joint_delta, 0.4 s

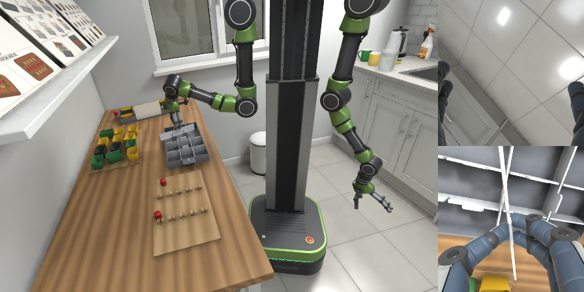R joints 84 -7 123 -27 -93 -131, 81 -573 989, 9 4 -100, 75 65 9, 0, tips 0 -8 144, 12 6 146, -12 6 147. L joints 54 -14 56 0 -52 1, 195 383 596, 29 41 -87, -50 -71 -50, 126, tips 0 75 145, 12 -74 147, -12 -74 147. Torso joints 736. Base. Camera 1130 -119 1539, -83 -19 -53, -17 98 -10

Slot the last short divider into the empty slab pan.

R647550412491513520500t500521489i500481490m500480489 L500500500500500501500 B500500500
